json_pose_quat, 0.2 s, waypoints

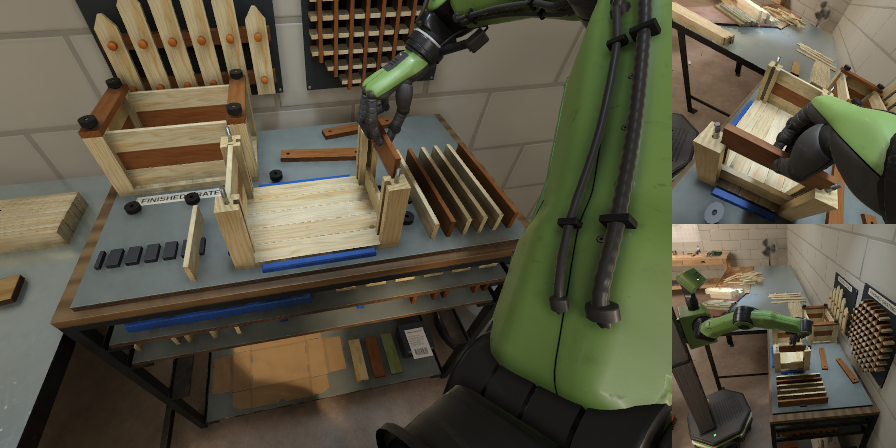R 485 -411 1040, -13 9 -99, 43 90 3, 5, tips 15 36 124, 24 56 125, 6 57 125, -10 43 56. Base. Head -35 47. Camera 115 -46 1356, 56 -39 -73, -58 -82 0
{"arm": {"position": [0.485, -0.411, 1.040], "rotation": [0.076, -0.217, -0.973, -0.030], "gripper": 0.005, "thumb": [0.015, 0.036, 0.124], "index": [0.024, 0.056, 0.125], "middle": [0.006, 0.057, 0.125], "ring": [-0.010, 0.043, 0.056]}, "base": [0.000, 0.000, 0.000], "head": [-0.614, 0.819]}

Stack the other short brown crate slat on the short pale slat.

{"arm": {"position": [0.484, -0.411, 1.028], "rotation": [0.081, -0.217, -0.972, -0.026], "gripper": 0.000, "thumb": [0.015, 0.047, 0.121], "index": [0.023, 0.052, 0.123], "middle": [0.006, 0.052, 0.123], "ring": [-0.010, 0.042, 0.056]}, "head": [-0.603, 0.821]}
